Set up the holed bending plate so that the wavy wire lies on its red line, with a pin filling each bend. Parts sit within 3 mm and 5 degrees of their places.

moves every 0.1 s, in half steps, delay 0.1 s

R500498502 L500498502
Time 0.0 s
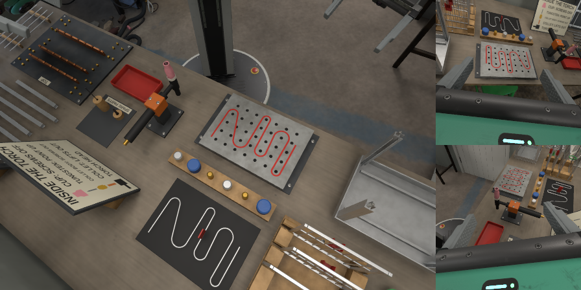C566 R405582358586546478488477403110e329617435 L557597349434544439428487568110e616629453

L490502490502498498500
L475508475506496494500
L454516454510494488500
L438520436513492484500e514466397
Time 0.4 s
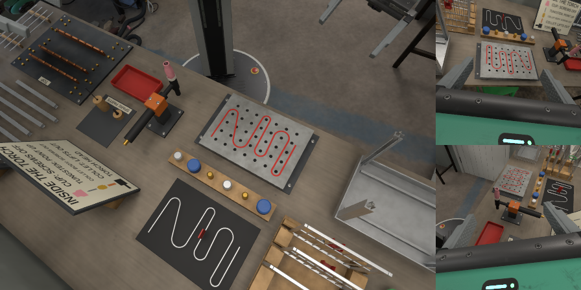C566 R405582358586546478488477403110e329617435 L552599343438549439426487566110e619625446

L429522426515490481500e494478372
L427524425515488479500e467494361
L427524426515488479500
L427522426515488481500
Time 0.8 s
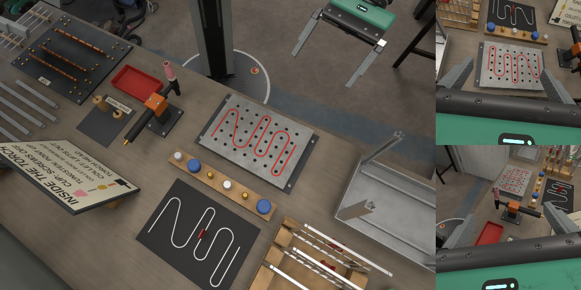C566 R405582358586546478488477403110e329617435 L537605327450564441419491559110e614622419

L425520427515490481500
L425522427515490481500
L429520428513490482500
L434520432513490482500
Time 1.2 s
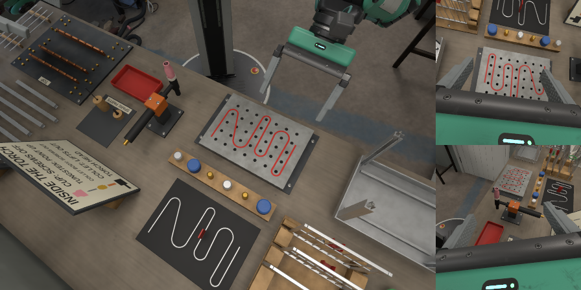C566 R405582358586546478488477403110e329617435 L522610312464576446414496551110e598621394

L444516446511492484500
L459510461508494490500
R502498504 L479504479504496494500
L494502494
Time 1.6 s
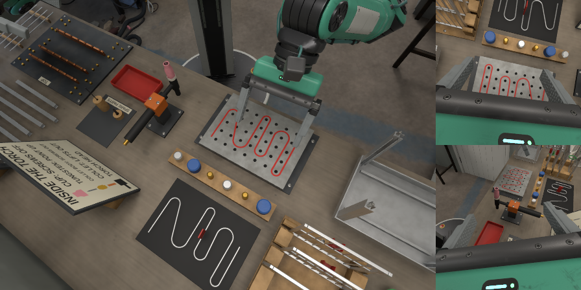C566 R404582358586546478488477403110e329617435 L512613302473582450412500547110e586618382

hold
hold
hold
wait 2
L504496504
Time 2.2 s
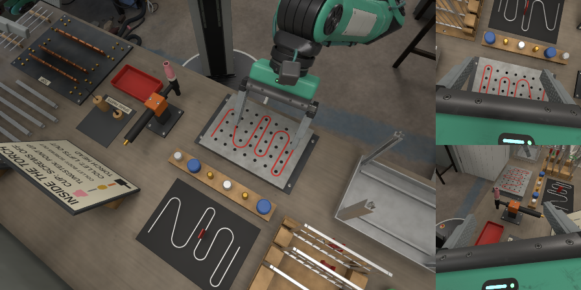C566 R405582358586546478488477403110e329617435 L512613302473582449412500547110e586618382

hold
hold
hold
L495516484504494500460
L487534466506488500460
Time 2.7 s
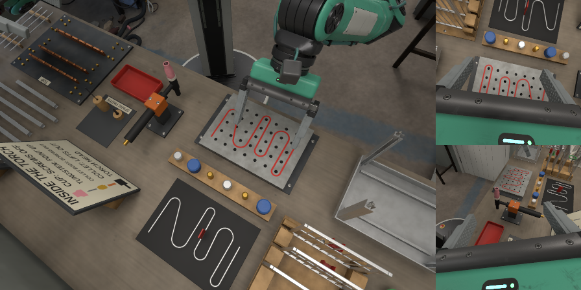C566 R405582358586546478488477403110e329617435 L512613302473582449412500547110e585618381

L478554447510482498460
L474566437512478496460e433508468
L472574431514474496460
L472574433512474496478
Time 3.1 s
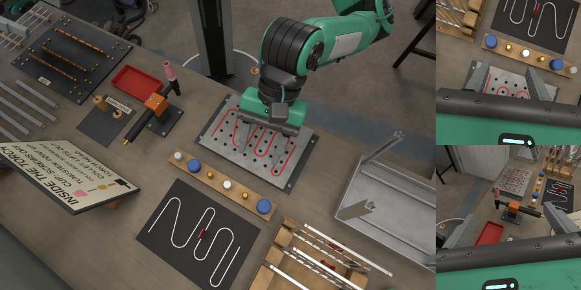C566 R405582358586546478488477403110e329617435 L507625290482587453406499534037e573619375

L478572445510478496500
L485568461506484498500
L493558480
L500542492500498500500
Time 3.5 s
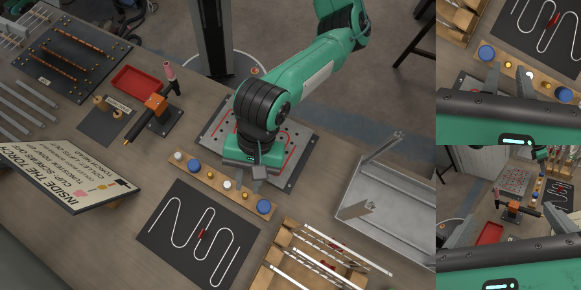C566 R404582358586546478488477403110e329617435 L502640279490590458402499521026e564620372

L502522500
hold
hold
hold
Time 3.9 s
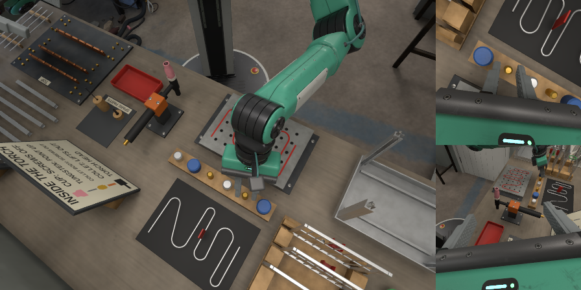C566 R405582358586546478488477403110e329617435 L502645279490590458402499521026e563621373

L500512502
L498524502500498500500
L498530504
L500526502500500500500
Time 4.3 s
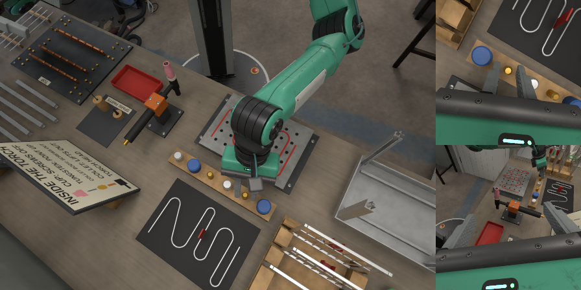C566 R405582358586546478488477403110e329617435 L502648279491590458402499520026e563622374

L502522502
L502516502
hold
hold
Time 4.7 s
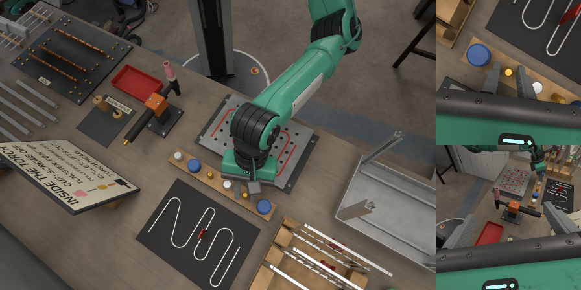C566 R405582358586546478488477403110e329617435 L502653279491590458402499520026e563623375

L502498502500500500474
L502498502
hold
hold
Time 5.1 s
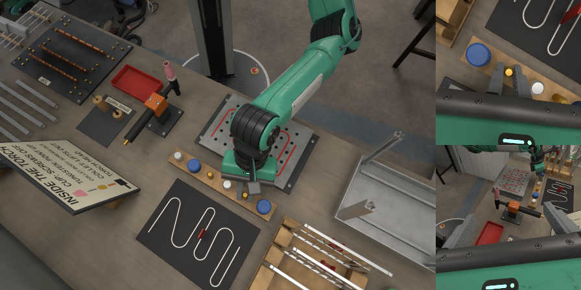C566 R405582358586546478488477403110e329617435 L502653279491590458402499520014e563623375

L502494502
L502484502
L504470504
L512450512500502500500e508490496
L527440521500504500500
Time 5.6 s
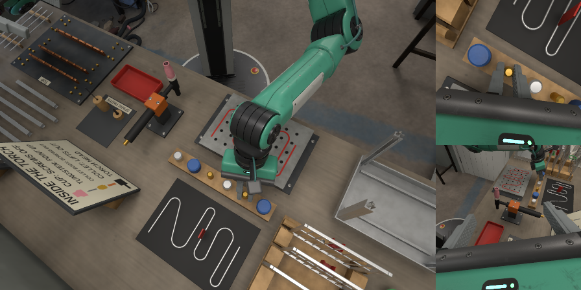C566 R405582358586546478488477403110e329617435 L502649279491590458402499520014e564622374

L551454542500514500500
L574478559500524500500
L580500563500528500500
L570510556500524500500
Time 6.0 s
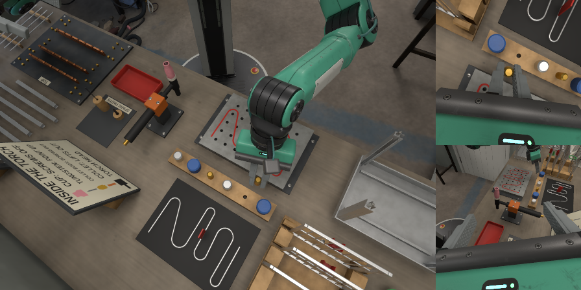C566 R405582358586546478488477403110e329617435 L514641288486590459405500532014e579623381

L543524537502514502500
L521532519
L508524508500502500500
hold
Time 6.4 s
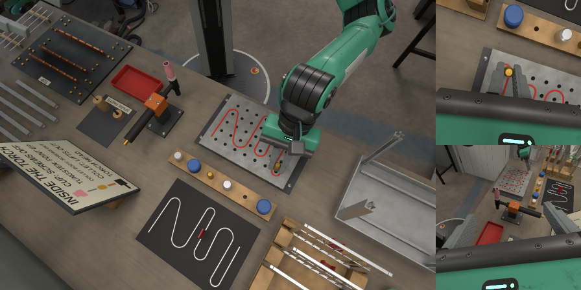C566 R405582358586546478488477403110e329617435 L521646294482590461408499540014e586625387

L502498502
hold
hold
L502500500
L502504500
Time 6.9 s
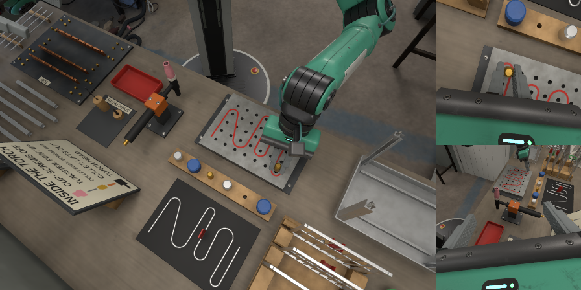C566 R405582358586546478488477403110e329617435 L522647294482590460409499541014e586625387

L502506502
L502508502
L502512502
L502516502
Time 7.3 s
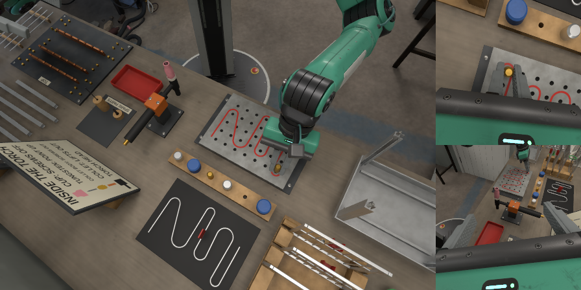C566 R405582358586546478488477403110e329617435 L522649294482590460409499541014e586625388

L502516502
L502514502
L502508502
hold
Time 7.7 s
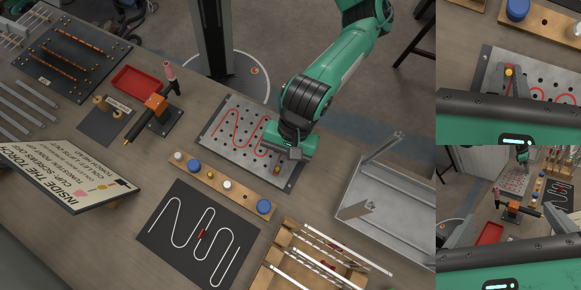C566 R405582358586546478488477403110e329617435 L522652294482590460409499541014e586627389

hold
L502500502500500500514
hold
hold
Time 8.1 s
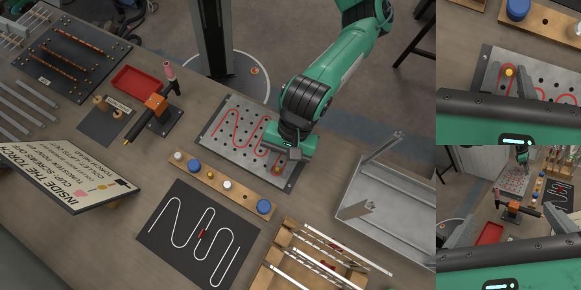C566 R405582358586546478488477403110e329617435 L522652294482590460409499541028e586627389

hold
L500492502e492504498
L500480502
L500460500
L500440496
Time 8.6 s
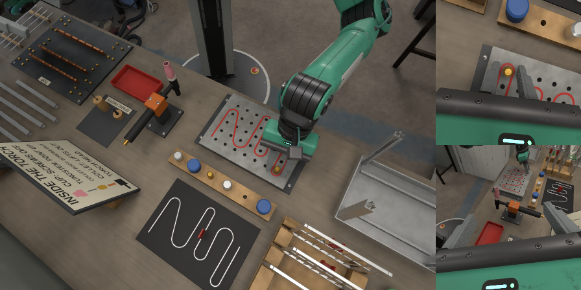C566 R405582358586546478488477403110e329617435 L522648294482590460409499541028e585626388

L493440480500492500500
L482460455502482500500
L472482433502472500517
L465494419502468500500
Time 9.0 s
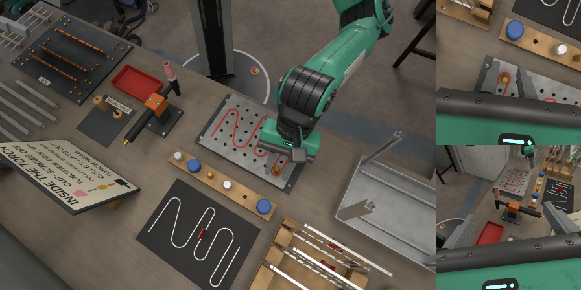C566 R405582358586546478488477403110e329617435 L518640286486590460405499530032e578621379

L469500427500472498500
L480506449500480498500
L489514470500486500500
L495522484
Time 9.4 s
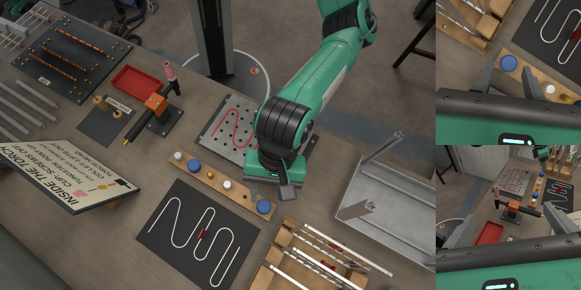C566 R404582358586546478488477403110e329617435 L513642274493591459401499514045e566617371

L498520492
L500512498
hold
hold
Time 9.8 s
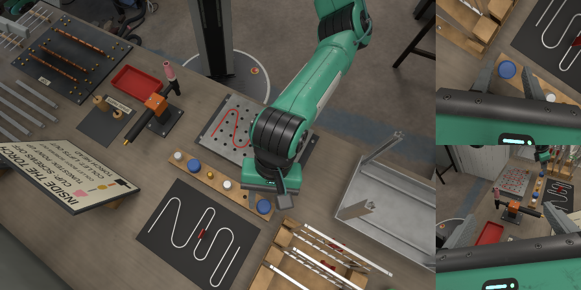C566 R405582358586546478488477403110e329617435 L512645272494591459401499514045e565617371

hold
L502510502
L502524502498500500500
L502530502
L502526502
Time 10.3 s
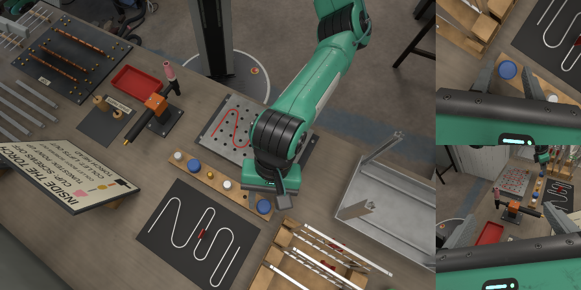C566 R405582358586546478488477403110e329617435 L512648272494591459401499514045e565619372

L502522502
L502516502
hold
hold
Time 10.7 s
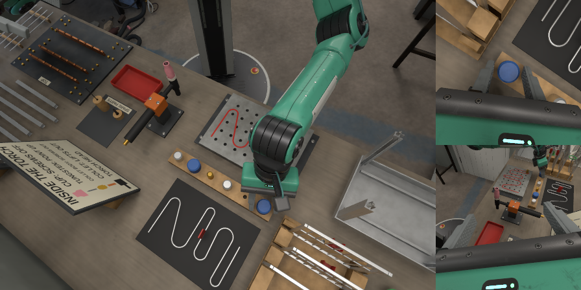C566 R405582358586546478488477403110e329617435 L513653272494591458401499514045e565620373

L500498502500500500460
L500498502500500500460
L502498502500500500462
hold
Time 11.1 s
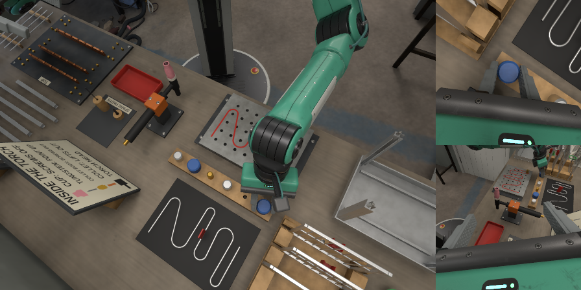C566 R405582358586546478488477403110e329617435 L512653272494591459401499514033e565620373

L502496502e492504500
L502484502
L500468504
L504442512
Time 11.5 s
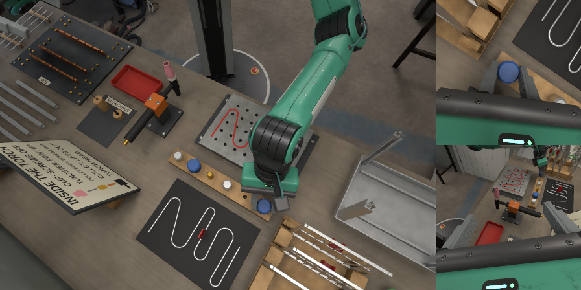C566 R405582358586546478488477403110e329617435 L513650272494591459401499514033e565620373

L509428528
L522442559500498500500
L531470591500496500500
L538492611e564538558
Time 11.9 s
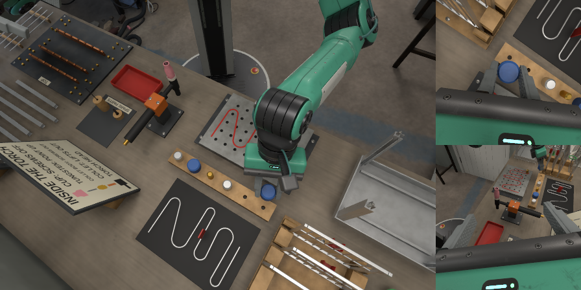C566 R404582358586546478488477403110e329617435 L516639283495591458401500512033e573620376

L538496615502496500500e560538562
L538500613502494500500e572518560
L536502611e580500557
L533512599502496500500e570502558
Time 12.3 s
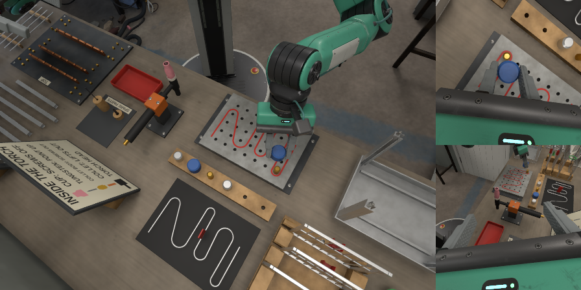C566 R404582358586546478488477403110e329617435 L524639306496590458400500509033e589625389

L529524583e548512554
L518534549
L507536522
L502524506
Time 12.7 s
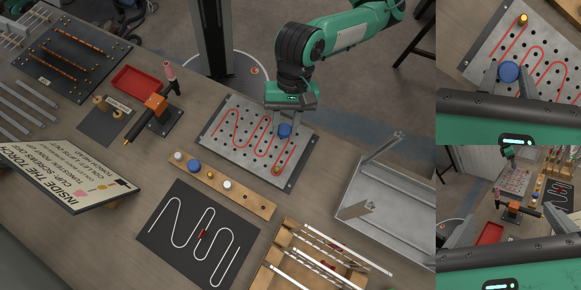C566 R405582358586546478488477403110e329617435 L528645317496591458400500508033e595627398

hold
hold
hold
L500500502
L500504500
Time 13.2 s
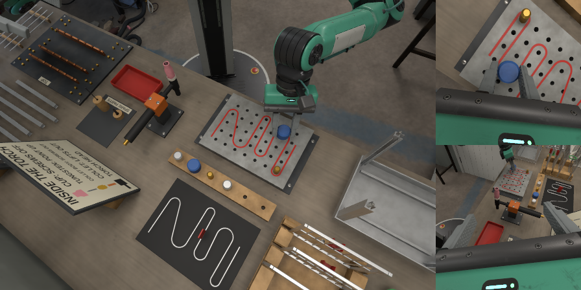C566 R405582358586546478488477403110e329617435 L528647317496591459400500508033e596628399

L502508502
L502508502
L502512502
L500514502
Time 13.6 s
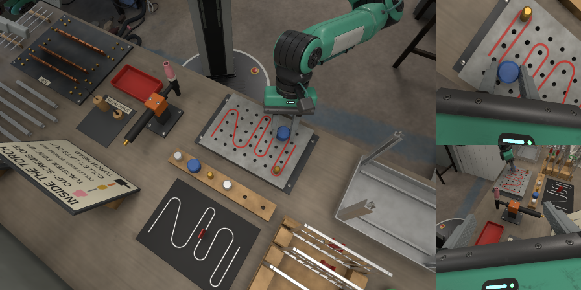C566 R405582358586546478488477403110e329617435 L528649317496591459400500508033e596628399

L502516502
L502514502
hold
hold
